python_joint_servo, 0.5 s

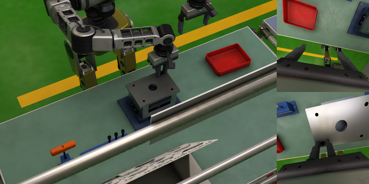R joints 104 11 -100 82 -76 85 73, 456 5 1068, 0 0 -100, -6 -100 0, 22. L joints 125 56 -108 117 -68 91 -128, 370 221 1134, 0 0 -100, -11 -99 0, 110. Torso joints 476. Base. Camera 1295 -699 2374, -49 35 -80, 56 83 2
right.servo_j([1.813, 0.184, -1.742, 1.435, -1.319, 1.485, 1.281])
right.gripper.move(0.022)
left.servo_j([2.178, 0.973, -1.890, 2.047, -1.189, 1.590, -2.232])
left.gripper.move(0.110)
torso.move(0.476)
base.move(0.000, 0.000, 0.000)

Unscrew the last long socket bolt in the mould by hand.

right.servo_j([1.868, 0.173, -1.818, 1.433, -1.249, 1.430, 2.431])
